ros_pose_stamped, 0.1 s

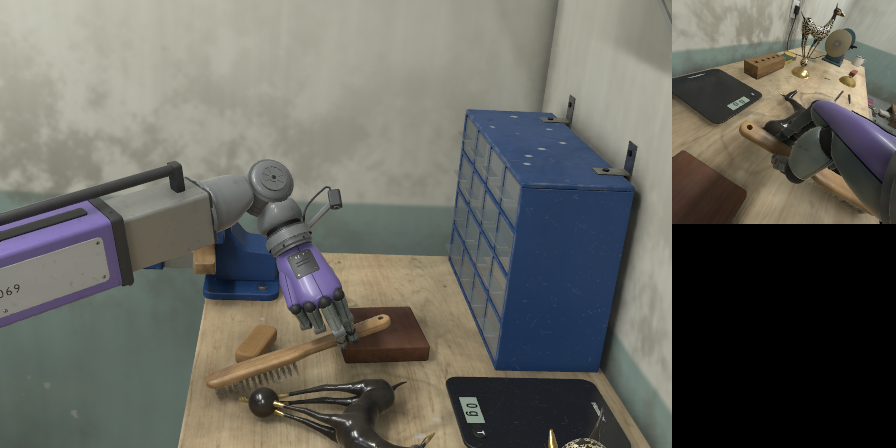R 632 -275 967, 32 -24 -92, -54 -84 3, 15, tips 15 33 121, 23 63 123, 6 62 122, -8 29 64, -17 31 56. Camera -183 -943 1554, 71 60 -37, 67 -74 6
pose: {position: {x: 0.6319, y: -0.2752, z: 0.9666}, orientation: {x: 0.941, y: -0.272, z: 0.190, w: 0.071}}
gripper: {position: 0.0149}
thumb: {thumb_x: 0.0145, thumb_y: 0.0327, thumb_z: 0.1213}
index: {index_x: 0.0230, index_y: 0.0627, index_z: 0.1228}
middle: {middle_x: 0.0057, middle_y: 0.0624, middle_z: 0.1223}
ring: {ring_x: -0.0078, ring_y: 0.0288, ring_z: 0.0639}
little: {little_x: -0.0172, little_y: 0.0314, little_z: 0.0563}

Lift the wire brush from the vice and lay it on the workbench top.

pose: {position: {x: 0.6435, y: -0.2824, z: 0.9407}, orientation: {x: 0.953, y: -0.274, z: 0.119, w: 0.053}}
gripper: {position: 0.0000}
thumb: {thumb_x: 0.0186, thumb_y: 0.0626, thumb_z: 0.1064}
index: {index_x: 0.0214, index_y: 0.0445, index_z: 0.1169}
middle: {middle_x: 0.0052, middle_y: 0.0471, middle_z: 0.1151}
ring: {ring_x: -0.0080, ring_y: 0.0290, ring_z: 0.0628}
little: {little_x: -0.0168, little_y: 0.0314, little_z: 0.0570}
